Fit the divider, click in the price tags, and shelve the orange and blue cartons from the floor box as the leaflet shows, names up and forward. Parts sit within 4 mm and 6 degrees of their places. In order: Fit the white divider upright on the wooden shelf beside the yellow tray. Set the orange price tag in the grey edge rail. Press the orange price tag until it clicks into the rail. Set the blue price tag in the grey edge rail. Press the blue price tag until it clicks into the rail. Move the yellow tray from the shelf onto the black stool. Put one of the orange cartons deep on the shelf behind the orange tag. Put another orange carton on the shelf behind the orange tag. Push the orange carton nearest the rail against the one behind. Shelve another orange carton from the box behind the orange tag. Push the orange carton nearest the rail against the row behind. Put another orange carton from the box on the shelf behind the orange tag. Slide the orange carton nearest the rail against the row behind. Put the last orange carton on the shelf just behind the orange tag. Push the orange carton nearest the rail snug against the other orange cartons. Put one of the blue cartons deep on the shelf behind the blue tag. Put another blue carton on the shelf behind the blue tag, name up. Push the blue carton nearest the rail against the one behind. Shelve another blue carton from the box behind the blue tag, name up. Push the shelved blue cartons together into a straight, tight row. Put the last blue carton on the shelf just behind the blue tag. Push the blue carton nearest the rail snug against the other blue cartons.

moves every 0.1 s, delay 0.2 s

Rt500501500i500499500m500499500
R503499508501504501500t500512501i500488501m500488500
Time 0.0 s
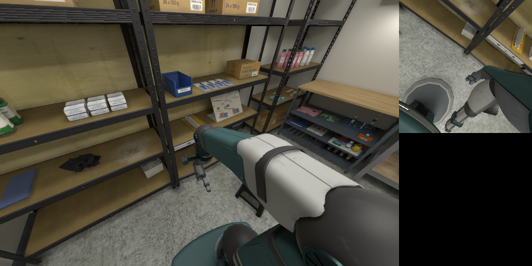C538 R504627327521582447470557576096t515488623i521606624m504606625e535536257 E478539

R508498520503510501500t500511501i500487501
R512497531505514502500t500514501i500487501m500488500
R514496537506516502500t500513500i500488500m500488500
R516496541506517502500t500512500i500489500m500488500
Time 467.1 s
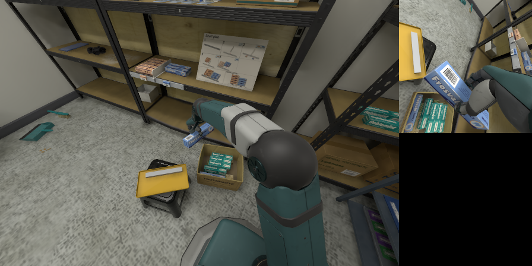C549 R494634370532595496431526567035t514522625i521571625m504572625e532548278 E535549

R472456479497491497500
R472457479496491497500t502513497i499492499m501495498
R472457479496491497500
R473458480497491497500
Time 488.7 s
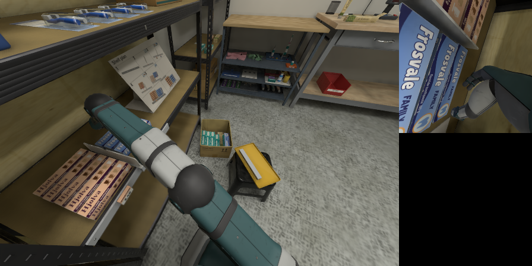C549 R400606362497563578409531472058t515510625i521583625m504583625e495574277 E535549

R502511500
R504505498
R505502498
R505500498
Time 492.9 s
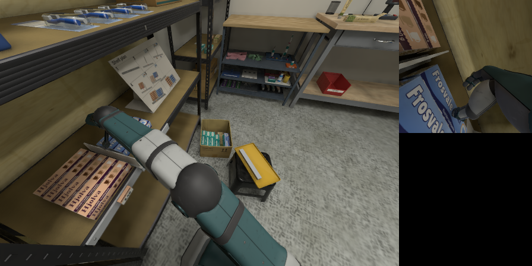C549 R394608359488584553405476518058t513510624i521583625m504583625e497567274 E535549

R498502500t505500500
R498501499
R499499499t505501500
R499497499
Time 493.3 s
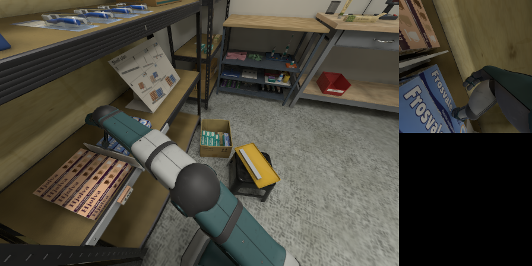C549 R393608359488584553405476518059t514509624i521583625m504583625e497567274 E535549

R499493499
R500489499t501500500
R500491500t498500500
Rt497500500
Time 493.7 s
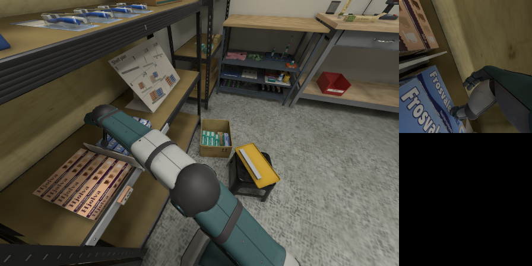C549 R393606358488584553405476518058t518510624i521583625m504583625e497567274 E535549

hold
hold
hold
hold
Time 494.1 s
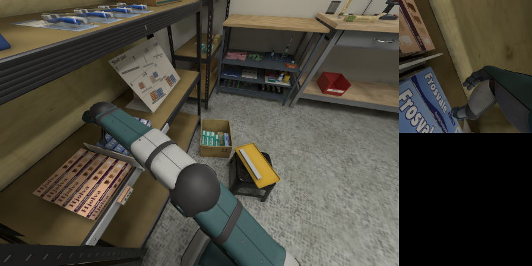C549 R393605358488584553405475518058t515510624i521583625m504583625e497567274 E535549

hold
R504506499
R506511498
R505511499
R502510499
hold
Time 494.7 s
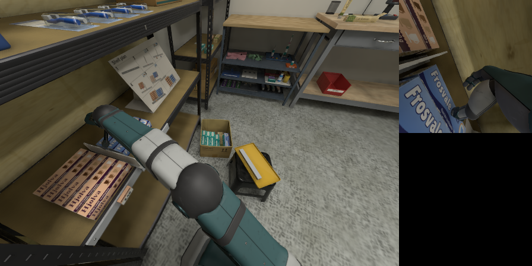C549 R395608358488584553405475518058t515511624i521583625m504583625e499565273 E535549

hold
R499505501
Rt502497501
hold
Rt503496501
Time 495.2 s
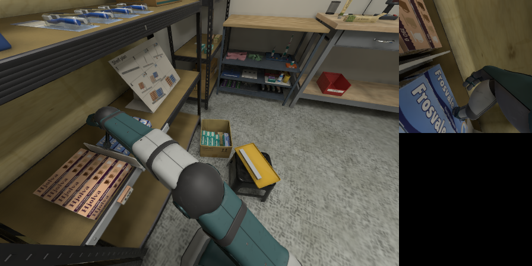C548 R395608358489584553405476518056t514512624i521583625m504583625e499565273 E535549

hold
Rt503495501
hold
Rt504494500
hold
R498505500t504493500
R497503500
R496503500t504493500
R496503500
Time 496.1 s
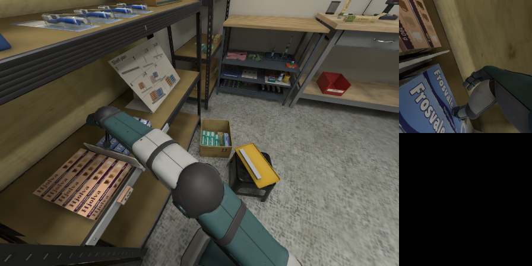C549 R395608358489584553405476518057t515511625i521583625m504583625e498566274 E535549

R496503500
R497504500
R497504500
R496504500t504499500
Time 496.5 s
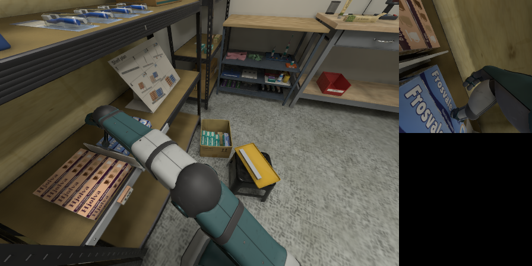C549 R394608359488584553405476518061t515507624i521583625m504583625e498567274 E535549

hold
Rt504502501
Rt504503501
Rt504504501
Rt504505500
Rt504505500
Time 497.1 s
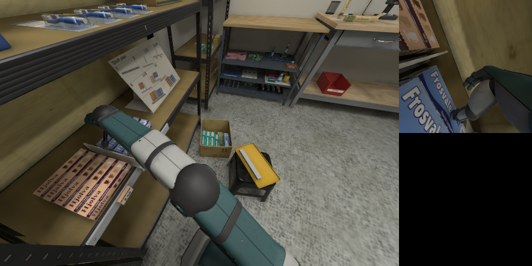C549 R393608359489584553405476518060t515508624i521583625m504583625e497568274 E535549

Rt504505500
Rt504505500
R498502499t504505500
R500496499t504505500
R503490498t504504500
R511487497501501502500t500501500
R521490495501503504500t497498500
